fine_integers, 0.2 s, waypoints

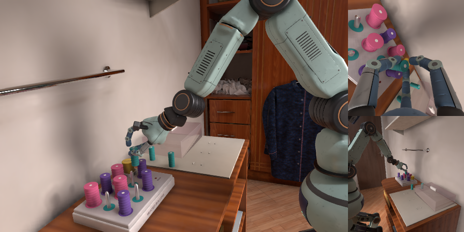R 556 183 182, 80 9 -60, 39 -82 41, 23, tips 0 -21 146, 14 8 144, -18 11 146. Base. Camera 104 786 486, 42 -87 -27, -91 -42 -7
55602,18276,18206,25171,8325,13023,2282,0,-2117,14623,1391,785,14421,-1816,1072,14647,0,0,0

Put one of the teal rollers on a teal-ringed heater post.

56342,19446,18108,25202,8181,13036,778,0,-1691,14467,1371,772,14415,-1457,556,14445,-2,-1,0
